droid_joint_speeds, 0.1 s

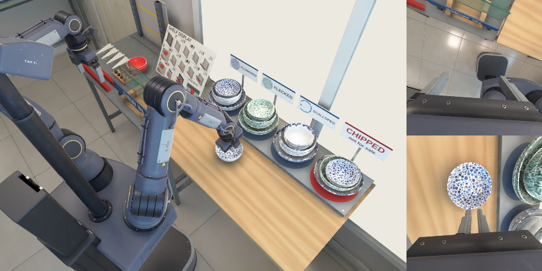R joints -32 39 -51 111 21 22 -102, 489 -274 111, 29 -8 -95, 92 -25 30, 12. L joints -5 -7 -3 96 -20 92 2, 329 308 383, 0 0 -100, 0 -100 0, 110. Torso joints 532. Base. Camera -150 -604 1084, 50 38 -78, 56 -83 -5

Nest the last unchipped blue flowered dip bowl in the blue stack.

[-0.58, 0.19, -0.04, 0.51, 0.42, -0.38, 0.10, 0.89, 0.00, 0.00, 0.00, 0.00, 0.00, 0.00, 0.00, 0.00, 0.001, 0.000, 0.000, 0.00]
